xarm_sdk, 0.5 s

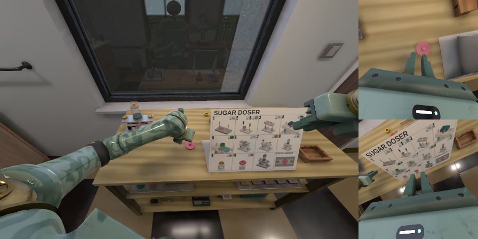R 479 -192 346, 48 10 -87, 18 -98 -1, 14. L 515 151 104, 48 -2 -88, 0 -100 2, 17. Base. Camera 148 31 570, 69 28 -67, 37 -93 0
right.set_servo_cartesian([479.4, -192.4, 346.0, -179.1, -29.4, 10.1])
right.set_gripper_position(109)
left.set_servo_cartesian([515.0, 151.2, 104.2, 178.7, -28.5, 0.5])
left.set_gripper_position(129)
base.move(0.0, 0.0, 0.0)

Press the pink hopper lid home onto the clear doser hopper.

right.set_servo_cartesian([479.1, -192.0, 346.2, -179.1, -29.4, 10.1])
left.set_servo_cartesian([516.4, 130.7, 91.7, 178.9, -30.5, -2.6])
base.move(-0.1, 0.1, 0.0)
